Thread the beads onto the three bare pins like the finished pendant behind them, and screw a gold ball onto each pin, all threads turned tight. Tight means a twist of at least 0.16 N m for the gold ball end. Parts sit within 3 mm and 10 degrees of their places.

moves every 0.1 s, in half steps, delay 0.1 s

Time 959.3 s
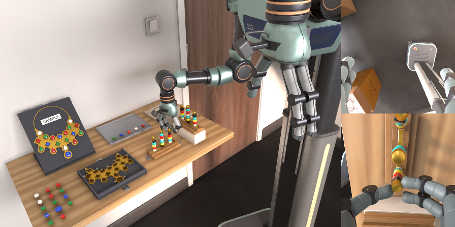C529 R489661502500600500430500571010t500485630i512512631m488511631e565604525 L542557355500600500471500596126t500575645i512426647m488426647e617509334

Ri500500499m500495500
Rt500504498i500496499m500498499
Rt500510494i500491496m500495496
Rt500516490i500487493m500491493
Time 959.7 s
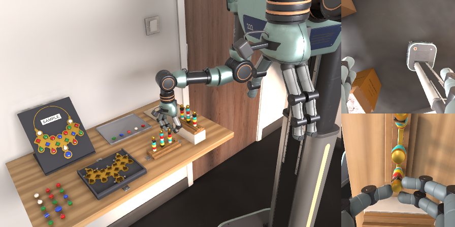C529 R489661502500600500430500571008t500485630i512513631m488506631e565604525 L542557355500600500471500596126t500575645i512426647m488426647e617509334

Rt500515490i500486492m500490493
Rt500515491i500484492
Ri500482491m500496499
Rt500515490i500481490m500496499
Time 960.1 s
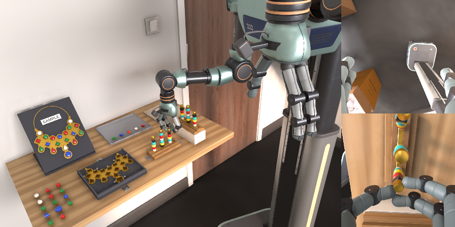C529 R489660502500600500430500571000t500489629i512514632m488498626e565604525 L542557355500600500471500596126t500575645i512426647m488426647e617509334

hold
R501500502500502500500
R501500502500516500500
R503500500500528500500
R503500500500522500500t500515490i500480489m500496497
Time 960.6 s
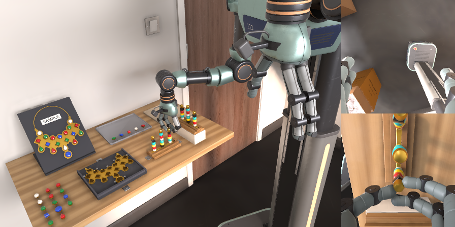C529 R489660502500600500435500576000t500489629i512514632m488498626e565604525 L542557355500600500471500596126t500575645i512426647m488426647e617509334

hold
hold
R503502500500518500500
R503500500500532500500
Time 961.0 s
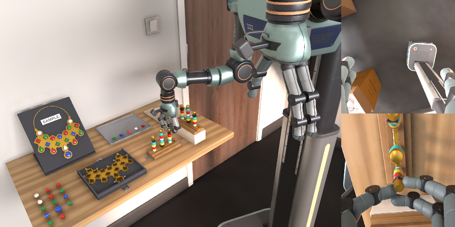C529 R489660502500600501442499581000t500489630i512514632m488498626e565604525 L542557355500600500471500596126t500575645i512426647m488426647e617509334

R502500503499524498500
R501498502500496500500
hold
Ri500479488
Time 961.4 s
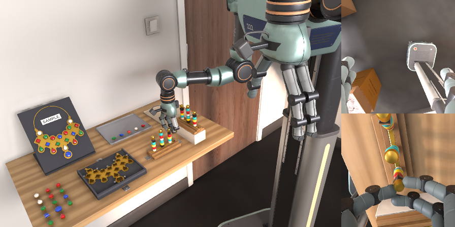C529 R489660502500600501448499586000t500489630i512514632m488498626e566604524 L542557355500600500471500596126t500575645i512426647m488426647e617509334

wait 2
Rt500513491i500483490m500496498
Rt500506497i500492496m500498499
Rt500499500i500500501m500501500
Rt500498500i500502500m500502500
R500500503t500497500i500504500m500503500
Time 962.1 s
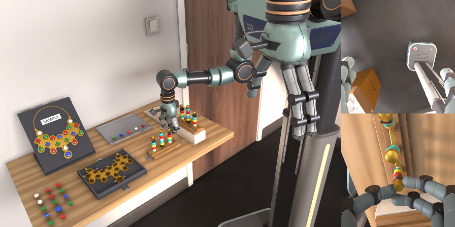C529 R489660502499600501448499586001t500488630i512514632m488498627e566604524 L542557355500600500471500596126t500575645i512426647m488426647e617509334

Rt500496500i500505500m500504500
Rt500493499i500507499m500514502
Rt500496499i500502499m500514503
Ri500499498m500512503
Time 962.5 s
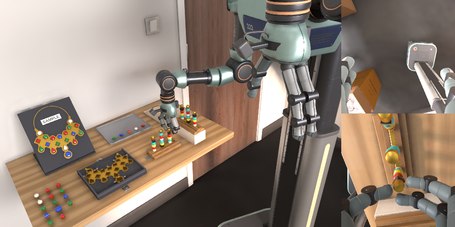C529 R489660502500600501448499586014t500483630i512520632m488507627e565604524 L542557355500600500471500596126t500575645i512426647m488426647e617509334

Ri500497499m500507502
hold
Rm500502501
Ri500499500
hold
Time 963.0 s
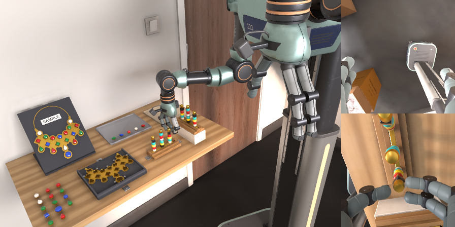C529 R489660502500600501448499586018t500482629i512517631m488516630e565604524 L542557355500600500471500596126t500575645i512426647m488426647e617509334

hold
R501482502498492501500
R501466502497478500500m500501500
R500464500499444498500
R496472498499412498500
R494476495500394500500
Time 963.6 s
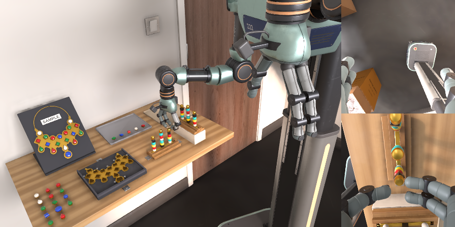C529 R489655501500600500433500574018t500482629i512517631m488517630e565604525 L542557355500600500471500596126t500575645i512426647m488426647e617509334

R489478493500392500500
R487482490500390500500
R484486489500392500500
R483488488500392500500
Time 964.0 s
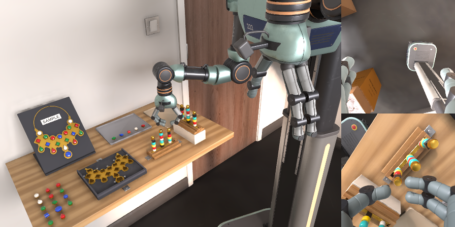C529 R487651499500600500400500506018t500482629i512517631m488517630e562604522 L542557355500600500471500596126t500575645i512426647m488426647e617509334

R482492486500390500500
R482496486500392500500
R480500488500394500500
R480502488500392500500
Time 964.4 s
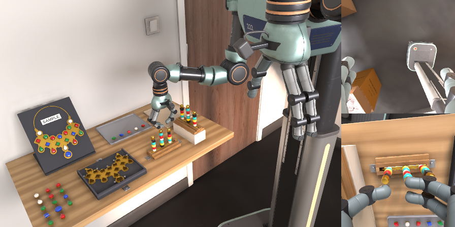C529 R483649496500600500426500433018t500482629i512517631m488517630e558604519 L542557355500600500471500596126t500575645i512426647m488426647e617509334

R482504486500390500500
R482506486500392500500
R483508488500392500500
R483508488500390500500
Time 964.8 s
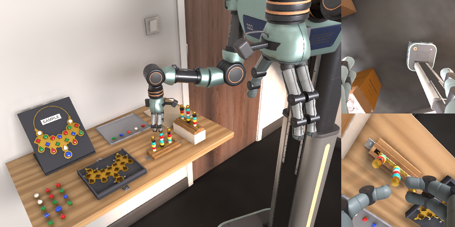C529 R479651493501600501494501400018t500482629i512517631m488517630e554603515 L542557355500600500471500596126t500575645i512426647m488426647e617509334

R483510488500390500500
R483510488498392501500
R484512489499392498500
R484512489500390500500
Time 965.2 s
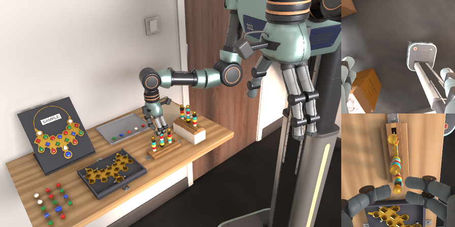C529 R475653490500600501567501425018t500482629i512517631m488517630e550602513 L542557355500600500471500596126t500575645i512426647m488426647e617509334

R484512489498396501500
R491508492498420501500
R494504495500450500500
R499500498500476500500
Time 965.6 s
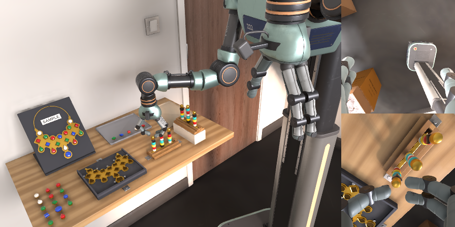C529 R471656487500600500599500487018t500482629i512517631m488517630e547602511 L542557355500600500471500596126t500575645i512426647m488426647e617509334

R501500502
hold
hold
R501508504500500500500
